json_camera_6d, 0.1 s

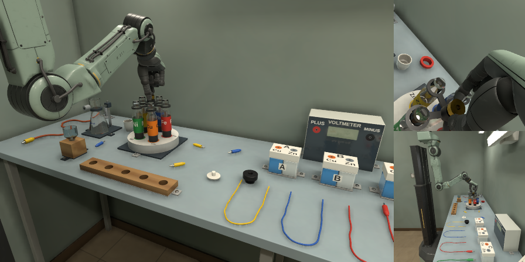R -172 -134 961, 0 93 36, 15 -36 92, 10, tips 16 35 148, 23 76 150, 8 52 78, -13 50 70. Base. Camera 427, -1 -93 -37
{"arm": {"position": [-0.172, -0.134, 0.961], "rotation": [-0.989, -0.050, 0.139, 0.148, -0.361, 0.921], "gripper": 0.010, "thumb": [0.016, 0.035, 0.148], "index": [0.023, 0.076, 0.150], "middle": [0.008, 0.052, 0.078], "ring": [-0.013, 0.050, 0.070]}, "base": [0.000, 0.000, 0.000]}

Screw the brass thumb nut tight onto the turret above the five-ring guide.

{"arm": {"position": [-0.171, -0.134, 0.961], "rotation": [-0.906, -0.151, 0.395, 0.422, -0.333, 0.843], "gripper": 0.000, "thumb": [0.024, 0.057, 0.142], "index": [0.024, 0.056, 0.143], "middle": [0.008, 0.053, 0.077], "ring": [-0.013, 0.050, 0.069]}, "base": [0.000, 0.000, 0.000]}
